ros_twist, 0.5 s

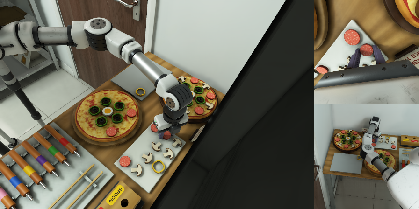R 827 -265 22, -1 0 -100, 96 26 -1, 37. Base. Camera 669 -612 674, 17 59 -79, 98 -14 11

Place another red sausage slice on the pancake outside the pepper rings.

twist: {linear: {x: -0.023, y: 0.026, z: 0.076}, angular: {x: 0.00, y: 0.00, z: 0.07}}
gripper: {position: 0.036}
cmd_vel: {linear: {x: 0.000, y: 0.000}, angular: {z: 0.000}}
